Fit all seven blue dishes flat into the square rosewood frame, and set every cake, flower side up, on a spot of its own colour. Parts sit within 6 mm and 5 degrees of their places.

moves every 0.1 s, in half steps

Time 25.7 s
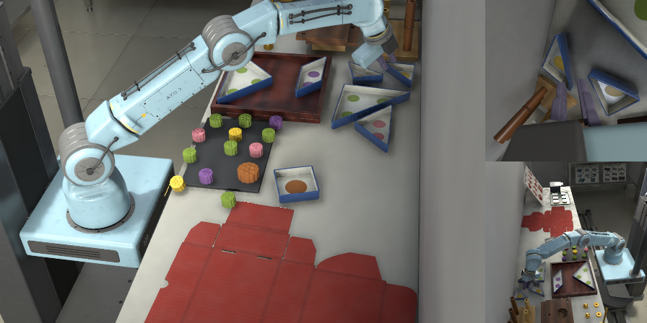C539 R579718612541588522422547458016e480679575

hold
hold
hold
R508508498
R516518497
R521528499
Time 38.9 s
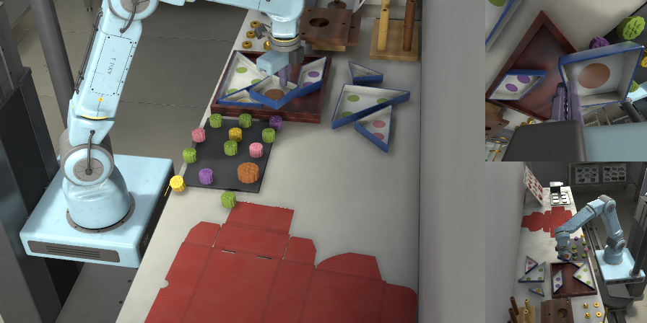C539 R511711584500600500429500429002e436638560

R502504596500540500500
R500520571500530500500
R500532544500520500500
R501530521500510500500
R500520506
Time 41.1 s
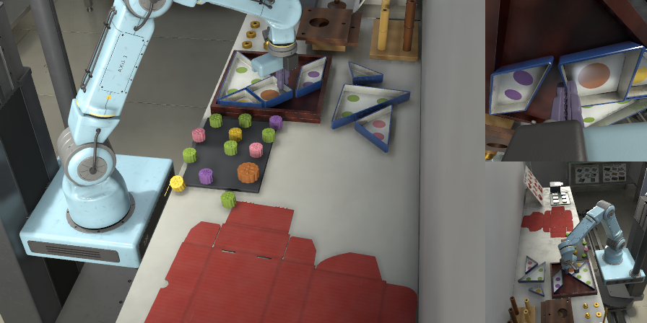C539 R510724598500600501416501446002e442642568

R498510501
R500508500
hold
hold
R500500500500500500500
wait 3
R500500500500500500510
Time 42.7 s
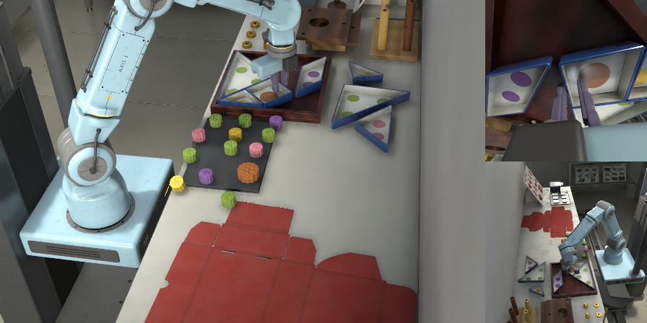C539 R510724599500600501416500446016e442642569

R512454504501504497500
R525446511500508500500
R554460522498518501500
R582486532498530501500
R595500538501534502500
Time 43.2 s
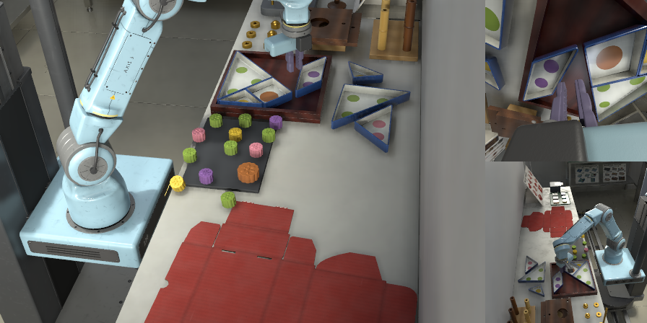C539 R519714602501600500411501455013e448646572

R595502538500534500500
R585502533500530500500
R571504529500524500500
R562504522500520500500
R556506524502520499500
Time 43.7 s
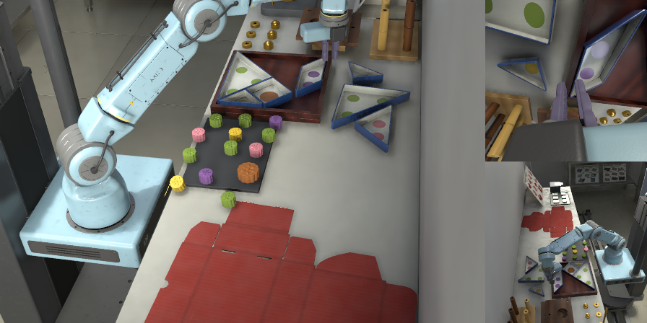C539 R543713612499600500401499483013e468666582

R553518520501518497500
R548528518499512498500
R538530513500508500500
R521524508
R510514505
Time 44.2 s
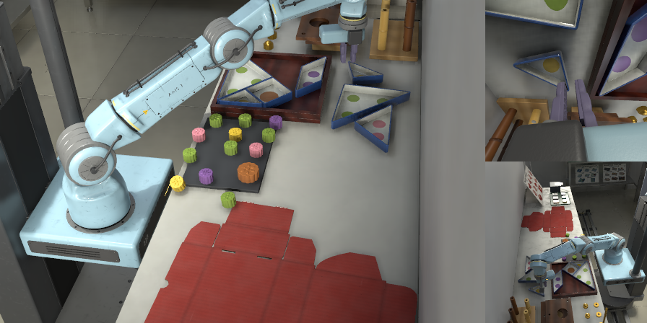C539 R554719616500600501400500494013e480686586

R508508504
hold
hold
hold
hold
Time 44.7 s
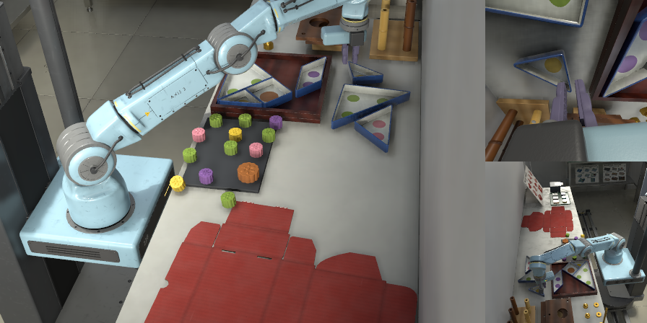C539 R555720617500600501400500494013e482689587

R501508496
R501518491
R503526491498502501500
R504528492
R501526496
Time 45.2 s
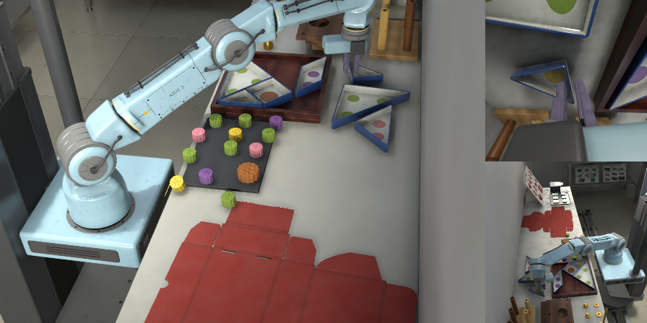C539 R556726615500600500400500494013e481686586

R499516498
R500508500
hold
hold
R500500500500500500487
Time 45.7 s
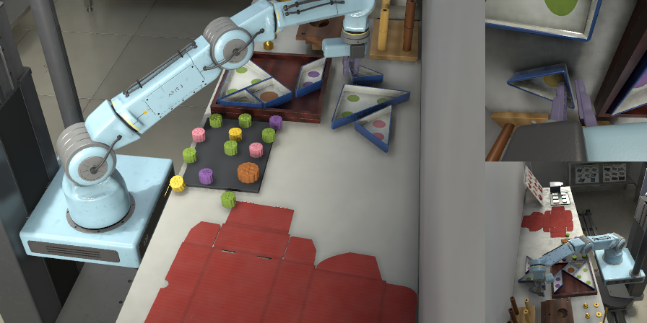C539 R556728615500600500400500494013e480685586

hold
hold
hold
hold
hold
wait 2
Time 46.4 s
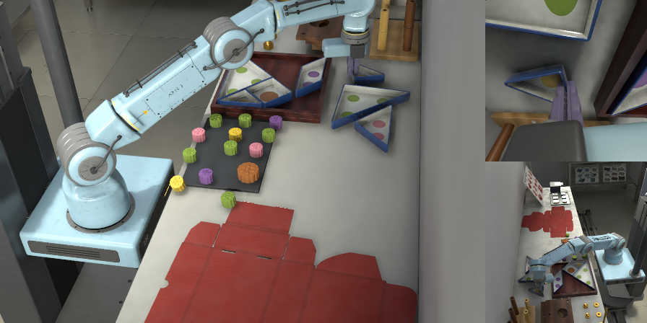C539 R556728615500600500400500494002e480685586

R497488499
R493472498
R484446495500502500500
R473432494500508500500
R456438493500522500500
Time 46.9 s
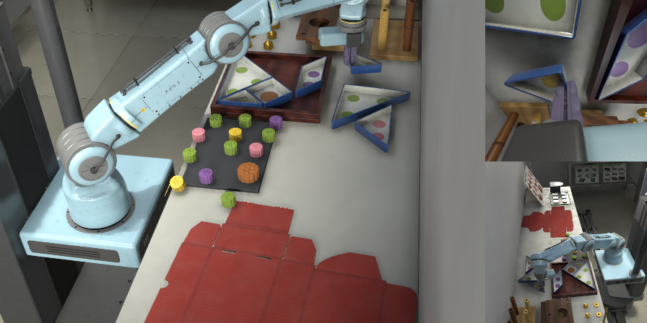C539 R552717614500600500400500497002e477679585

R444456495500534500500
R434472497500546500500
R426488499500554500500
R422496500500560500500
R420498499500562500500
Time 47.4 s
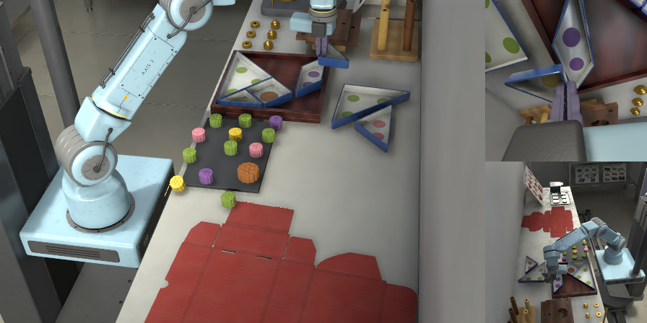C539 R533711613500600500409500542002e457657584

R420498499500562500500
R418498500502562499500
R432506499500554500500
R449522500500540500500
R468530500501524502500
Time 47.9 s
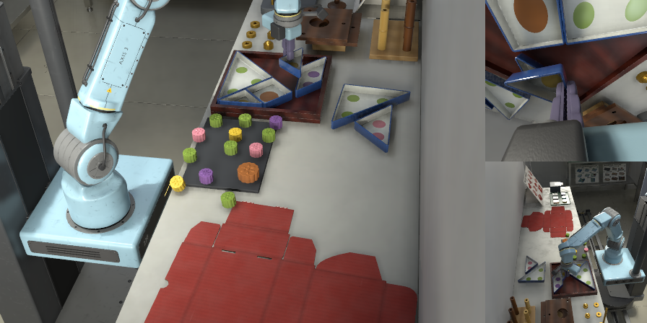C539 R514713612501600500442500581002e439645584

R487524500501510502500
R498516501500504500500
R498508501
R500504500
hold
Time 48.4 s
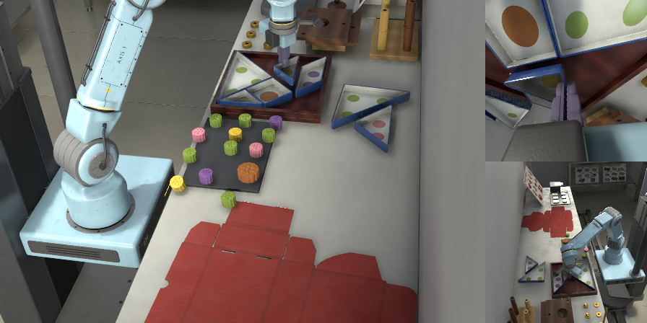C539 R512717612501600501446500584002e439645584

hold
hold
R499502498
R501506497
R501508497
R499510498
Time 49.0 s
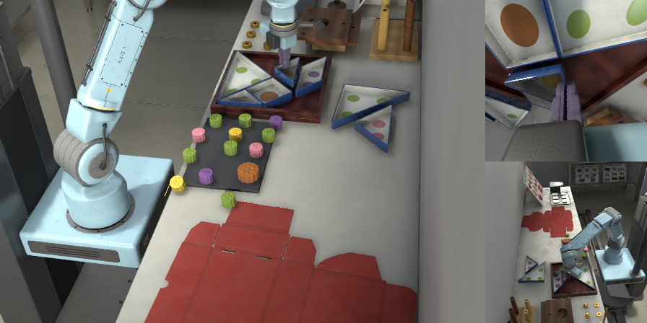C539 R512718612501600501446500584002e439645584

R499512498
R500512500
R500510500
R500510500
R501510497
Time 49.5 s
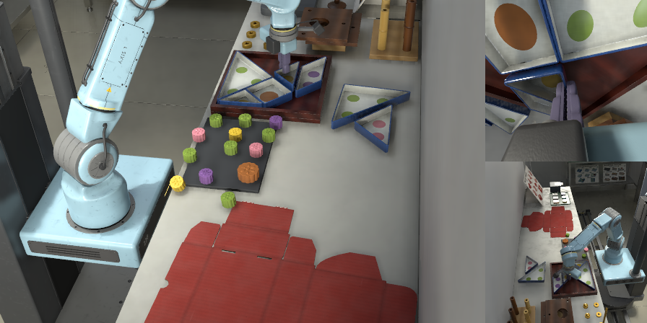C539 R512722612500600501446500584002e440646585

R501510496
R502510493
R502508493
R501508496
R499510498
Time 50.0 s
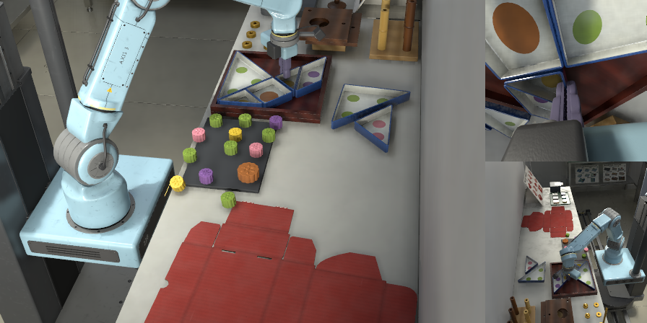C539 R513724610501600501446500584002e440646585

R500508500
hold
hold
R500500500
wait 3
R500500500500500500510
hold
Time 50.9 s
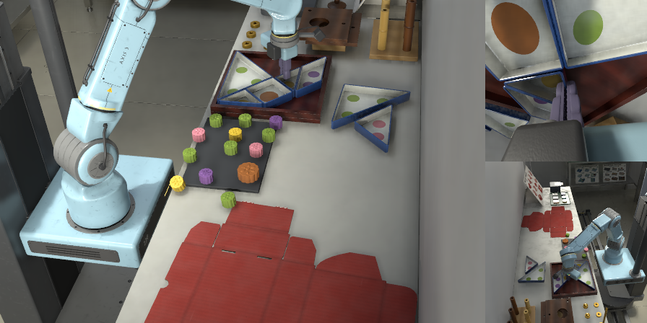C539 R513725610500600500446500584003e441646585

hold
hold
hold
hold
R502492499
R501478497500498500500
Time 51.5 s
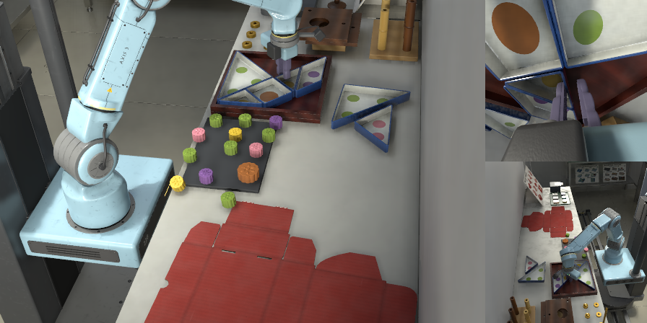C539 R513724610500600500446500584016e440646585

R504456492500496500500
R510444486500490500497
R525456467500474500500
R539478447498458501500
R551492431498444501500
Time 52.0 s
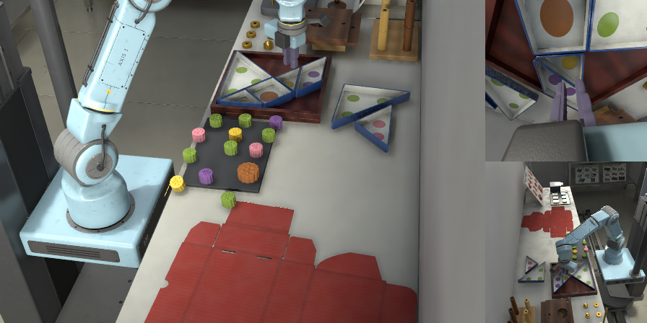C539 R518713603500600500430500571013e442645580

R555500425500438500500
R560502419500436500500
R559502422500436500500
R558500420500434500500
R557500418500434500500
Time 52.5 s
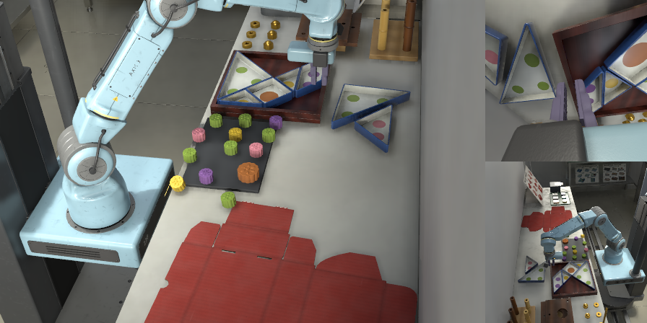C539 R534713582500600501402500518013e455650569

R558500420500436500500
R559502422500436500500
R555502425500438500500
R551504431499444498500
R539516445499456498500
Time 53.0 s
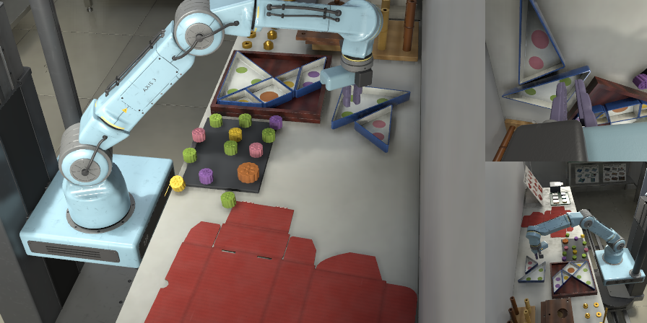C539 R549713563500600501406500465013e469660557

R528526463500468500500
R515526480500482500500
R504520494
R500510500
hold
